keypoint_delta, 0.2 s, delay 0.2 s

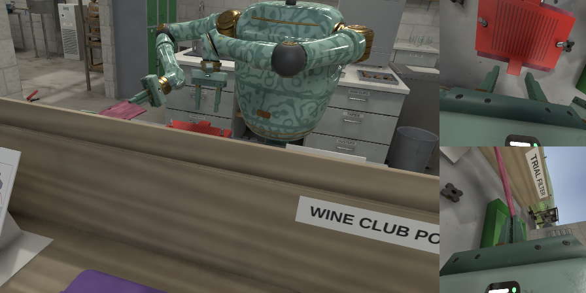R -282 374 1123, -64 27 -72, -34 -94 -6, 3. L -20 357 1072, -4 98 -17, -96 1 27, 55. Base. Camera 527, 3 42 91, 100 -7 0

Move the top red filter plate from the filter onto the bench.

R439479492470523548469534550 L495501502498500501498502500 B500500500
